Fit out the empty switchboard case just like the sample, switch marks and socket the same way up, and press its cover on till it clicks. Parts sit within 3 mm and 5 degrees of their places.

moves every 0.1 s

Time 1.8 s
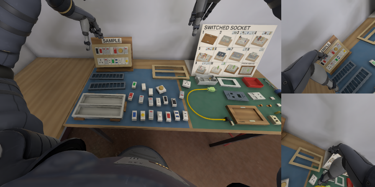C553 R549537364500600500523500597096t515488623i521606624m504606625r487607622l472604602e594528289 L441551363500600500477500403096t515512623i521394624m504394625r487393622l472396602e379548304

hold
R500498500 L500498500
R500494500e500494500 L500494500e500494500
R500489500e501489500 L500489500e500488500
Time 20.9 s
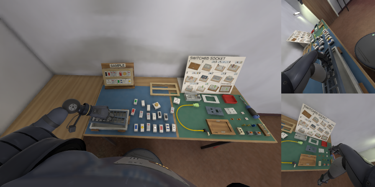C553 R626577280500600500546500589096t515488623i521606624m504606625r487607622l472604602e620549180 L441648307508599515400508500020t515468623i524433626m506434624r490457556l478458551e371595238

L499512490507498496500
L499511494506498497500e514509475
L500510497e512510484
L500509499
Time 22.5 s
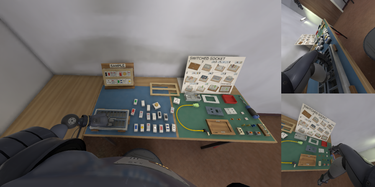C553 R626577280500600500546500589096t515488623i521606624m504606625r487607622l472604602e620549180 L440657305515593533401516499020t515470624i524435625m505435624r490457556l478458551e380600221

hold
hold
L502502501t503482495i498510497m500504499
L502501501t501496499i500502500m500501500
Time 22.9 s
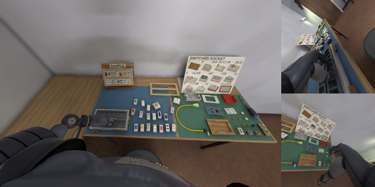C553 R626577280500600500546500589096t515488623i521606624m504606625r487607622l472604602e620549180 L440657305515593533401516499020t515470624i524435625m505435624r490457556l478458551e380600221

Lt500501500i500499500m500499500
L501500500500500499500t500502500i500498500m500497500
L501497500t500502500i500497500m500495501
L501492500m500497500
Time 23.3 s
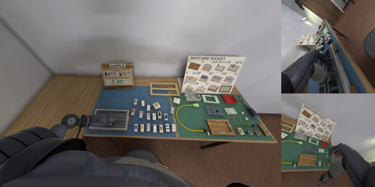C553 R626577280500600500546500589096t515488623i521606624m504606625r487607622l472604602e620549180 L441656305515593533401517499026t514473624i524432625m505432624r490457556l478458551e380600221

L501485500m500501500
L500481500
L500486500t500502500m500500501r500501502l500501501
Lm501498501r500502506l501502505
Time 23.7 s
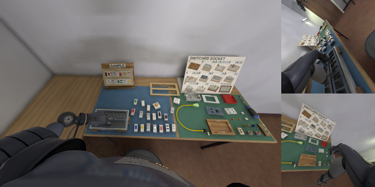C553 R626577280500600500546500589096t515488623i521606624m504606625r487607622l472604602e620549180 L441650305515593533401517499027t514474624i524431626m505433624r490457556l478458551e378598221

Lr500501504l500501503
Li500499500r501503504l501501505
L501499500500501502500t501505501i500496500m500495501r500502504l501501504
L505490501499504509500t501512501i500488500m500488501
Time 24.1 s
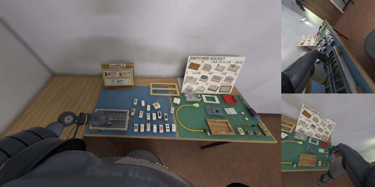C553 R626577280500600500546500589096t515488623i521606624m504606625r487607622l472604602e620549180 L441650305514594533401514500035t515478625i524428626m506428625r490461563l479461558e378598221

L511481503499508516500t500511500m500489500r500500502l500500502
L520485508498516513500r500499502l500500501
L528494511496524506500e484494575
L529499511494527502500e492496577
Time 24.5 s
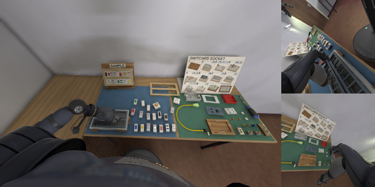C553 R626577280500600500546500589096t515488623i521606624m504606625r487607622l472604602e620549180 L450645308506596527404499526053t515487624i524419626m506419625r490460565l479461559e370595244

L527500510495527502500e508508565
L527500510495527501500e523522554
L532499511494529502500e536530554
L536499512494531503500e547530558
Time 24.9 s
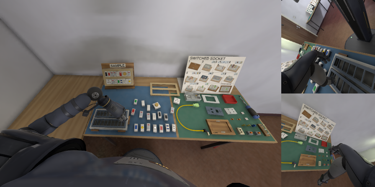C553 R626577280500600500546500589096t515488623i521606624m504606625r487607622l472604602e620549180 L461645311511598517419499558054t515487624i524419626m506419625r490460566l479461559e379603269

L539499514495534504500e555526559
L539499514496535505500e559517558
L540498514497535506500e558502560
L540498513497535506500e555486560
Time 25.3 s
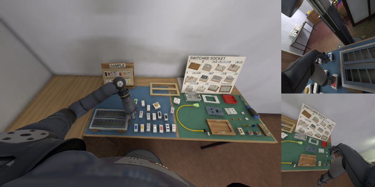C553 R626577280500600500546500589096t515488623i521606624m504606625r487607622l472604602e620549180 L479645317509600504464500593054t515487624i524419626m506419625r490460566l479461559e403609294

L539499512498534506500e553475557
L536500512499532506500e553470549
L529502510500526505500e546474536
L522504507500519504500e536480523
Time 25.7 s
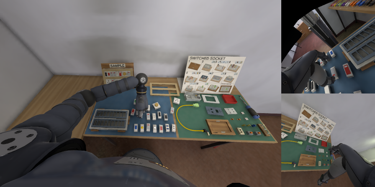C553 R626577280500600500546500589096t515488623i521606624m504606625r487607622l472604602e620549180 L492645321502600500503500600054t515487624i524419626m506419625r490460566l479461559e425599315

L512504503500511502500e521489512
L504502501
hold
hold
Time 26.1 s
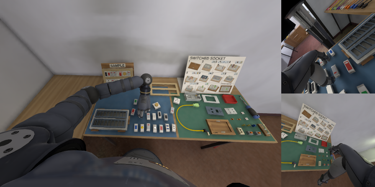C553 R626577280500600500546500589096t515488623i521606624m504606625r487607622l472604602e620549180 L495646322500600500513500599054t515487624i524419626m506419625r490460566l479461559e431596318

L500513499e499497502
L500526498501499500500e500499501
L499528499
L499521500
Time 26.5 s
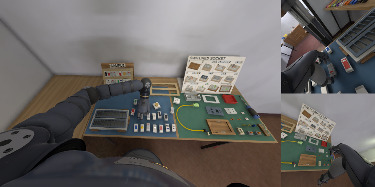C553 R626577280500600500546500589096t515488623i521606624m504606625r487607622l472604602e620549180 L495655321500600500512500599054t515487624i524419626m506419625r490460566l479461559e430596318

L500512500
hold
hold
hold
Lt500494500i500505500m500505500
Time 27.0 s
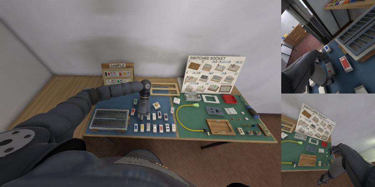C553 R626577280500600500546500589096t515488623i521606624m504606625r487607622l472604602e620549180 L495657321500600501512499599053t515487624i524419626m506419625r490460566l479461559e431597317

hold
Li500505500m500505500
Lt501498500i499501500m500501500
Lt501493499i499503499m500502499r500500498l500500499
Lt501492499r500500497l501500497
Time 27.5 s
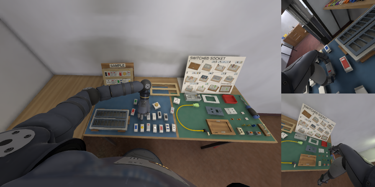C553 R626577280500600500546500589096t515488623i521606624m504606625r487607622l472604602e620549180 L495657321500600501512499599048t515485624i524422626m506422625r490460566l479461559e431597317

Lt500492499m500504499
Li500504500r500500497l501499497
Lr500500497
Ll500500498
